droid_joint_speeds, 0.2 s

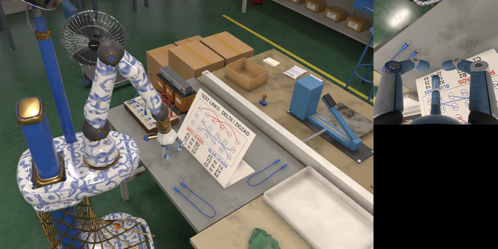R joints -14 12 -22 145 24 15 -76, 368 -28 140, 17 1 -98, 67 73 12, 28, tips 0 -22 133, 19 11 132, -19 11 133. Torso joints 585. Base. Camera 55 -1206 1359, 24 72 -65, 95 -30 1

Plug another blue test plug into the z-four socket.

[0.87, 0.61, 0.17, -0.26, 0.45, 0.01, -0.39, 0.80, 0.000, 0.000, 0.000, 0.000, 0.000, 0.000, 0.000, 0.000, 0.000, 0.000, 0.000, 0.000, 0.00]
